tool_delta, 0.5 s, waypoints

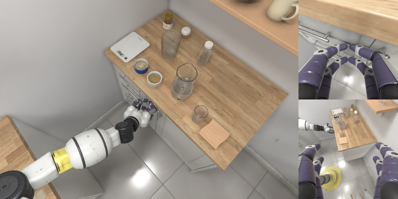R 590 463 -64, -34 67 66, 89 0 46, 202, tips 29 -117 235, 29 116 235, -29 116 235, -29 -116 235. L -15 1078 459, 32 64 70, 91 0 -41, 5, tips 29 15 233, 29 -15 235, -29 -13 235, -29 13 235. Camera 1842, 0 91 42, 100 0 0

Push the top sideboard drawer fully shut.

R500500500500500500500t500500500i500500500m500500500r500500500 L509505510500500500495t500495497i500515493m500515493r500487494
